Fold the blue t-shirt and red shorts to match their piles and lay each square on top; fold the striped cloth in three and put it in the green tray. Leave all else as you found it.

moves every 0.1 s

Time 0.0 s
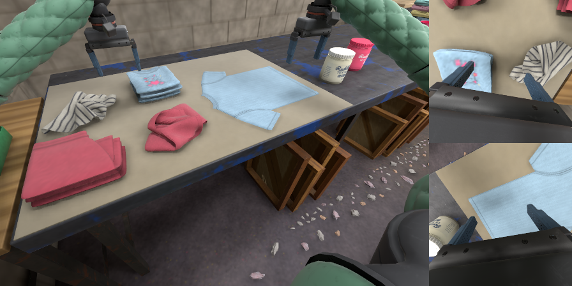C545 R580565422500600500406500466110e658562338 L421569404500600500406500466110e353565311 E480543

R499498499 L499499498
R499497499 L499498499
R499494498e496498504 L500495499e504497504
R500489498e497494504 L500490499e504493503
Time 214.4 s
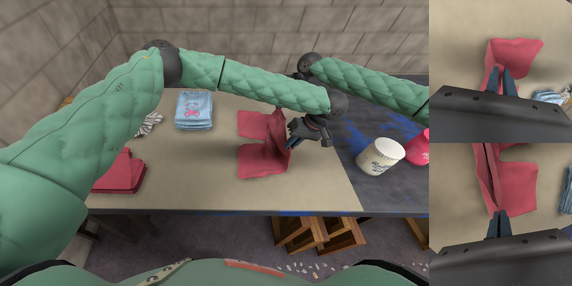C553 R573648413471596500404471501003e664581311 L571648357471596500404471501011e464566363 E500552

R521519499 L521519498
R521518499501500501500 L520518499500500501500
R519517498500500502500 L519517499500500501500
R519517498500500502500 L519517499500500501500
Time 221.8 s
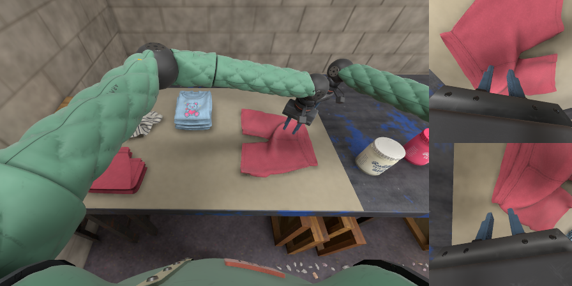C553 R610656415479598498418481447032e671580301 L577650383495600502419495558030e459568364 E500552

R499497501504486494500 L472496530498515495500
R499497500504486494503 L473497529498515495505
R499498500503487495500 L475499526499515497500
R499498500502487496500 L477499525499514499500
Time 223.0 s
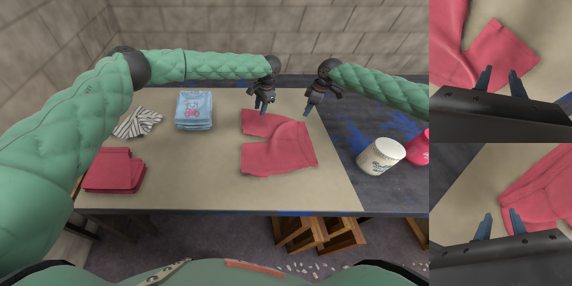C553 R609658416494600496455494411038e669579305 L552654415501600496466504594038e439570365 E500552

R497503499500490498500e491502512 L484506521500511500500
R497502499500491498500 L485506520500510500500
R497502499500491498500 L486508520500510499500
R498503499500492498500 L486508518500510499500
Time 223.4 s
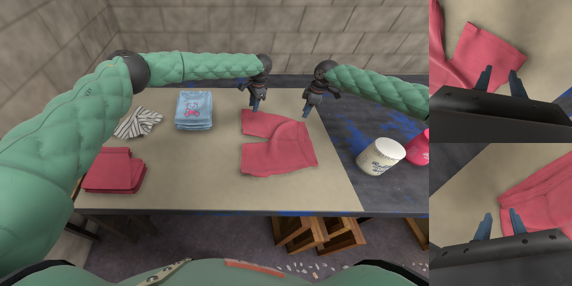C553 R609660416497600495467494406038e667579307 L546658424501600496480504598038e438573364 E500552

R498503500500492499500 L487507517500509500500
R498502499500493499500 L488506515500508500500
R498502499500493499500 L490506514500507500500e515507499
R498502499500494499503 L491505512500506500503e516507499
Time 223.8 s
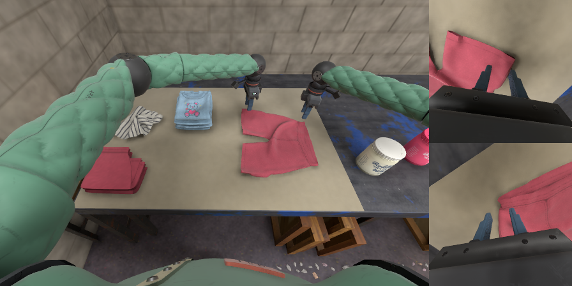C553 R608662416499600495477495403038e667579308 L542661431500600495491505600038e438574364 E500552

R498502499500495499500 L492504512500506500500e515506498
R498501499500496499500 L492504509500505500500e514509498
R498500499500497499500 L494502505500503500500e513508498
hold
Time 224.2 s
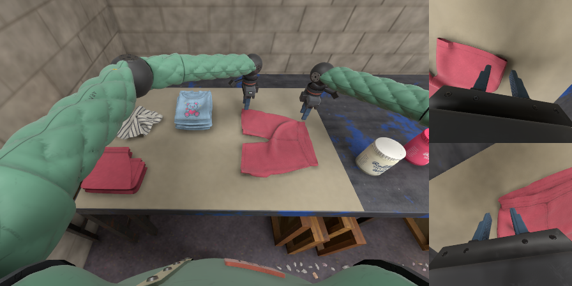C553 R608663416500600495482495402041e666580309 L539663434500600495497505600041e440576364 E500552

hold
R499499498
hold
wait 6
R499501499 L500502500
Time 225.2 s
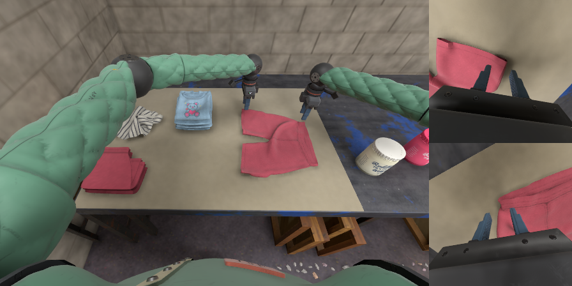C553 R608663416500600495482495402041e666580309 L539663434500600495497505600041e440576364 E500552

R499504498 L500505501500501499500
R499509498 L501509501500502499500
R499511497 L501511501500502500500
R500513497 L502513501500503500500
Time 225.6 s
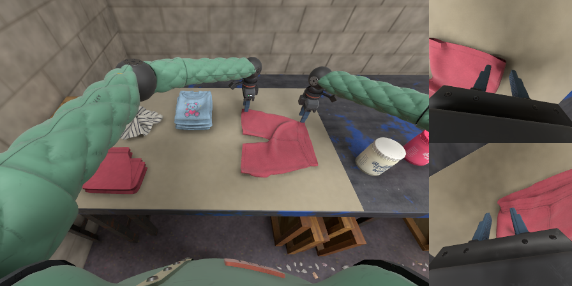C553 R608668415500600495482495402041e666582309 L540668435500600494500506600041e442578363 E500552

R500513497 L501513501500503500500
R500512497500500501500 L502513501
R500511496 L501512501500502500500
R500510497 L501510501500502500500
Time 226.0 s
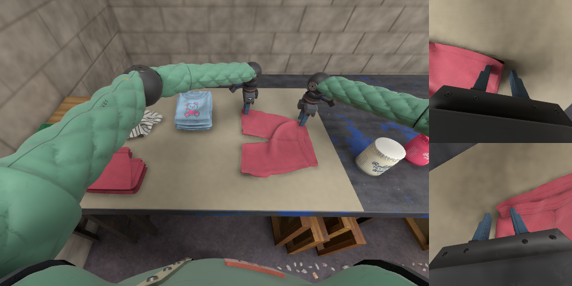C553 R608673414499600494482494402041e665584308 L541674436500600494503506600041e445582362 E500552

R499507497 L500507501
R499503499 L500503500500501500500
hold
hold
hold
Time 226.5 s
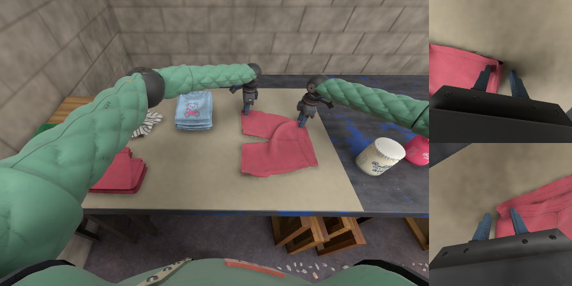C553 R608675415499600494482494402041e665585309 L541675437500600494504506600041e447583362 E500552

R499499497499500500492 L499501497500500500493
R499499495499500500486 L499501496499500500486
R499499495499500500500 L499500494498500500500
R499499494498500500487 L499500493498500500486
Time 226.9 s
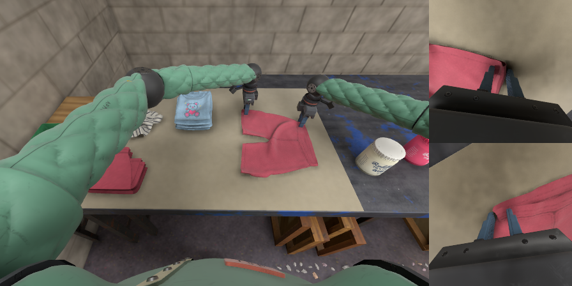C553 R608675413499600493482492402020e665585308 L541675436500600493504507600020e447584362 E500552

R498500495498500500500 L499500493498500500500
R498500495498500500490 L499500494497500500490
R498499494498500501490 L499500493497500500490
R499500494497500501495 L499500494497500500494e515504498
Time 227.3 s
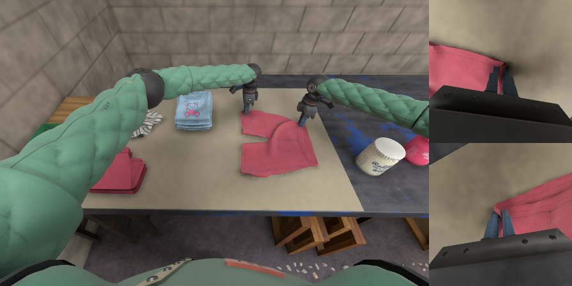C553 R608675412498599490482490402010e665585308 L541675434500599490504510599011e447584362 E500552

R499500494498500500495e494502508 L499500494498500500494
R499502494 L499500495499500500494
hold
L499500497
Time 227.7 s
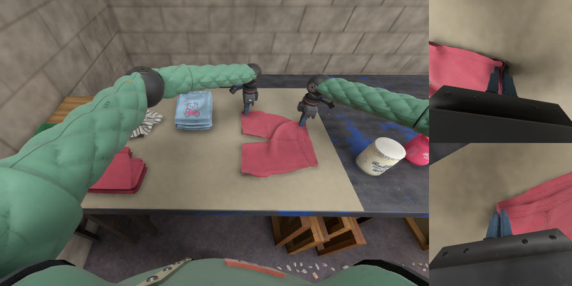C553 R608674411498599489482488402004e665584308 L541675433500599488504512599009e447583362 E500552

R499502497499500500490
hold
hold
R499500497501500500500 L499496497501500500500
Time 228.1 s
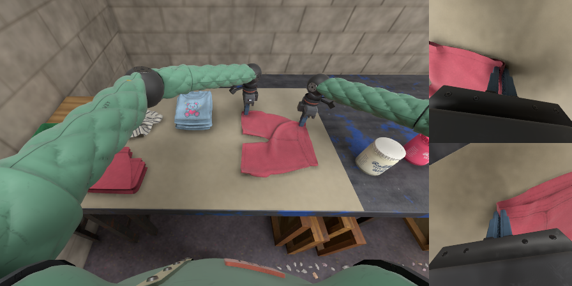C553 R608674411498599488482488402003e665584309 L541675433500599488504512599009e447583362 E500552

R499497497 L499491495
R499495496502499500500 L499487494502500500500
R499492496503499499500 L499485495503500499500
R499490495503499499500 L498483494503501499500
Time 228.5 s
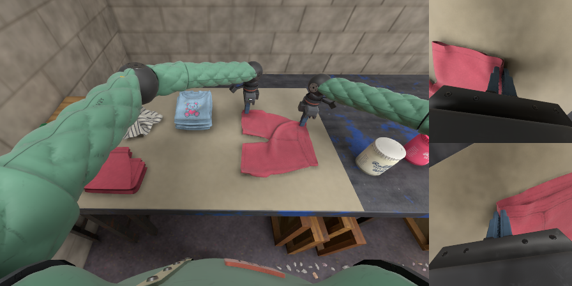C553 R607672409499600491483491402003e667583306 L541670431500600491504509600008e443581363 E500552

R499488495503499500500 L498483493503501500500
R499488494503499500500 L498481491503500500500
R498487493503499500500 L498481489503500500500
R498487492504499500500 L498480488503500499500e495490502
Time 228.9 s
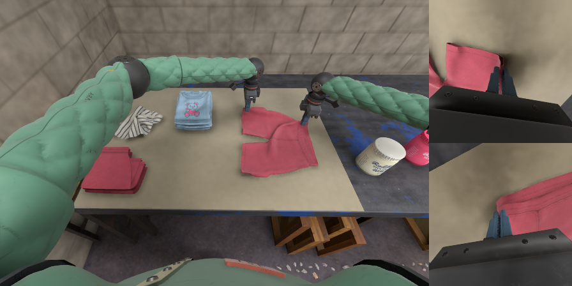C553 R607667407499600496484495401003e670581303 L541663428500600496505504600008e437576364 E500552

R499486491504499499500 L498480486504500499500
R499486489504499499500 L497478484504501500500
R498486488504498500500 L498479480504501500500
R499487487504498500500 L497479479504500500500
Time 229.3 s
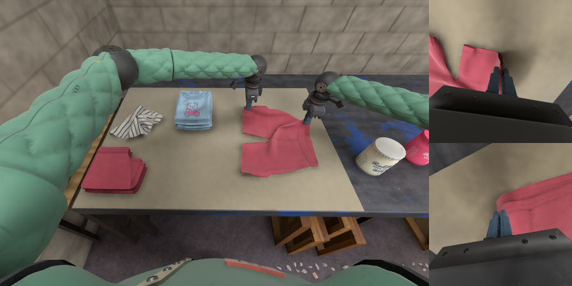C553 R607662403499600502486501401003e673579298 L540655421500600502506498600008e430570365 E500552

R498487486505499500500 L497479478504500500500
R498487484505499499500 L497480475504501499500
R498487482505498499500 L496481473505501499500e488488500
R498488482505498500500 L496482470505500500500e491490500
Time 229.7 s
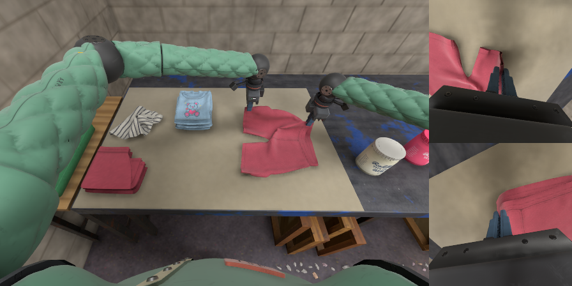C553 R607657397500600509488509401003e678576292 L539647411501600509506491599008e422564365 E500552

R498489481505498500500 L497484469505500500500e493491500
R499490480505498499500 L497486467505501500500
R498491478505498499500 L496488465505501499500
R498492478506499500500 L495491464505501499500
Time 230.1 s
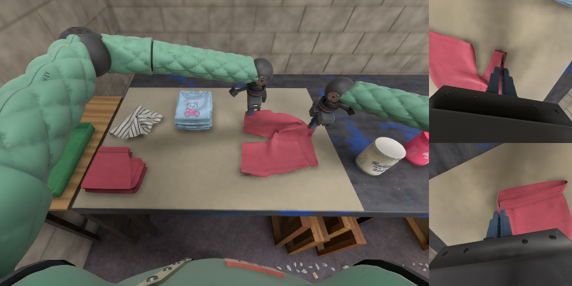C553 R606654389500599516491516402003e682573284 L538642398502599516507484598008e416559365 E500552

R497494478506499500500e507494485 L496493464505500500500
R498496477506498500500 L496496463505500500500
R498498477505498499500 L496499463505501500500e500498500
R498500477505498499500 L495503463505501500500
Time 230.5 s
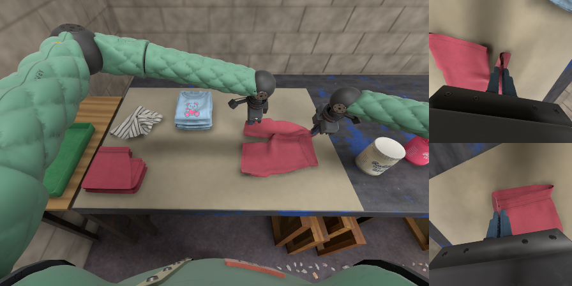C553 R605653380500597524493524403003e686570275 L537641383502597524508476597008e413557364 E500552

R498501478505498499500 L496504464505501500500
R498503479506498500500 L496507465505500499500
R498504480506498500500 L496509468505500499500
R497505481506498500500 L496511469505501500500
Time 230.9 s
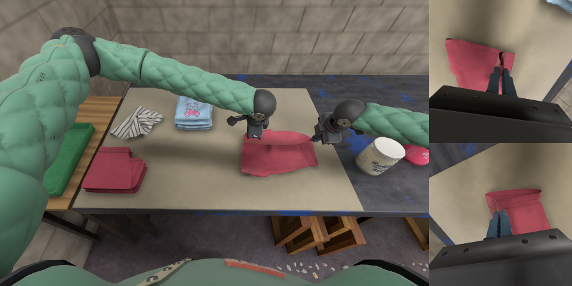C553 R605655372500595531496531405003e689569268 L535645370503595531508469595008e412559364 E500552

R498506482505498499500 L497512471505501500500e508508501
R498507483505499499500 L497515473505500500500e510510501
R499508485505499500500 L497515476504500500500e508511501
R499509486505499500500 L497517478504501500500
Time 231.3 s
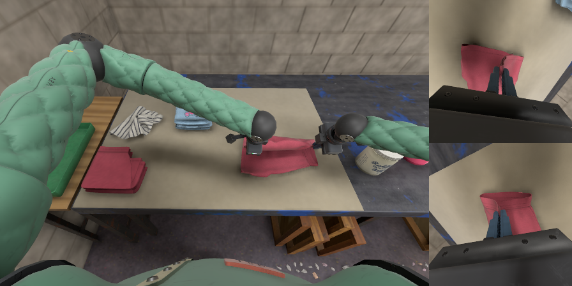C553 R605659366500593538498538407003e690568262 L534651360504593537509463592008e415562365 E500552

R498509488504498499500 L498516481504501500500
R498509489504498499500 L497517483504500500500
R498508491504499500500 L497516485504500499500
R499508491504499500500 L498516486504500499500
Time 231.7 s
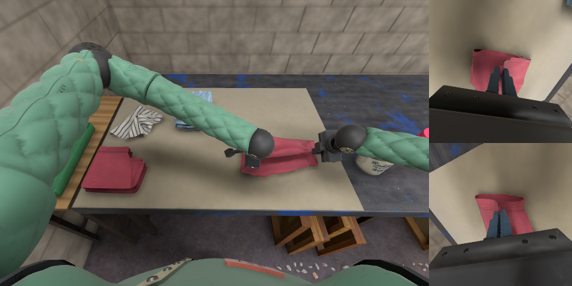C553 R604663362500590543500543410003e691568259 L534659353505590543509457590008e417568364 E500552

R499508492504499500500 L499516488504501500500
R499508493504499499500 L499515490504501500500
R499508495503499499500 L498514492503500500500
R499507496503499500500 L498513493503500500500
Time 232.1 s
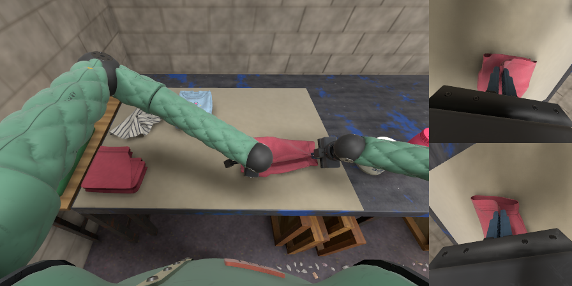C553 R604667360500588547502547412003e691569257 L534665350505588547510453588008e419573364 E500552

R499506497503499500500 L499511495e507506500
R499505497 L499510495502500499500
R499504497502499499500 L499508496502500499500
R499502498 L499505497
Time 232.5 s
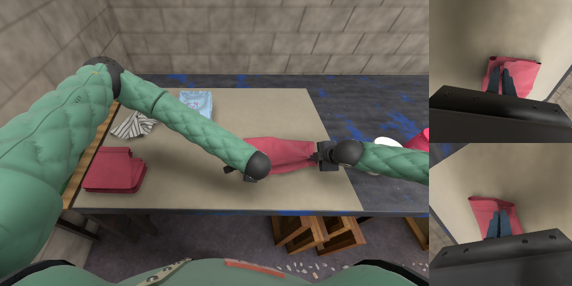C553 R604670359499587550503550413003e691569257 L534670349506587549509450586008e421576364 E500552

R499500498501500500500 L499501498
hold
R499498499
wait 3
R499499498501500500500 L498499498501500500500
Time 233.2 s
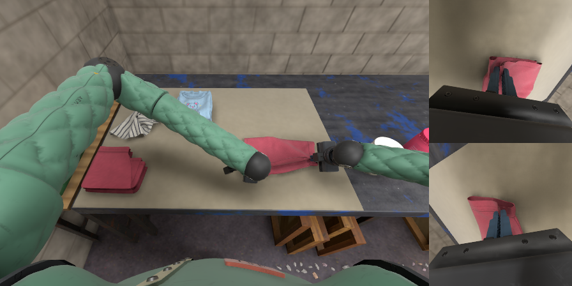C553 R604670359499587550502550413003e691570256 L534670349506587549509450586008e421577364 E500552

R499499498503500500500 L498499496503500500500
R499499497504500500500 L498499493504500500500
R499498496504500500500 L498499492504500500500
R499498495505500500500 L498499492505500499500
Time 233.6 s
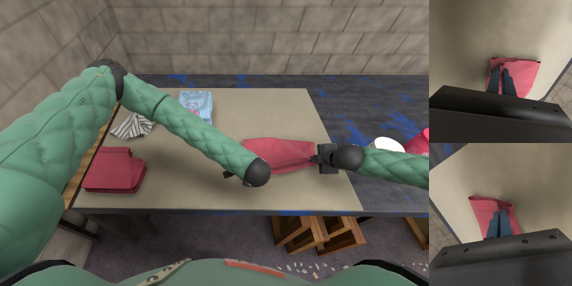C553 R604670358499584554502554416003e691569255 L533670346506584554509446584008e423578364 E500552

R499499496505500500500 L498499492505500499500
R500499497504500500500 L498499493504500500500
R500499497503500500515 L498499495503500500514
R500498499 L499498498
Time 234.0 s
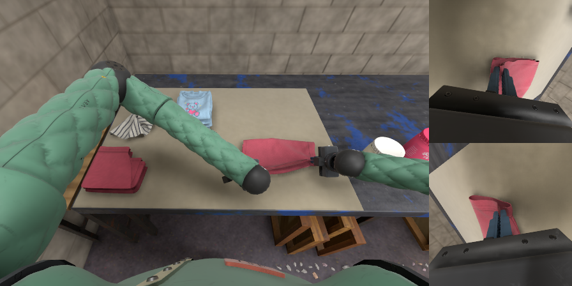C553 R604670357499581559502559419004e692569253 L533670344506581558509441580008e424579364 E500552

R499496502 L499497501
R499495503 L500495503
R499496503 L500495504
hold
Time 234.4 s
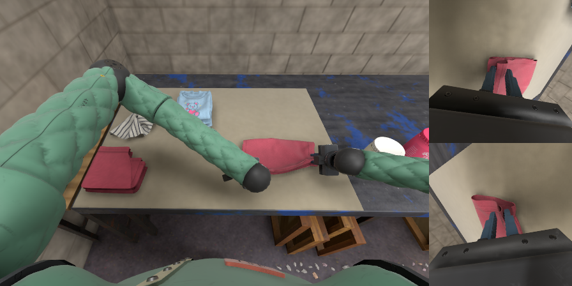C553 R604669359499581559502559419018e692569254 L533669346506581558509441580022e424578364 E500552

hold
hold
R499493495 L498493495
R499487491 L498488490
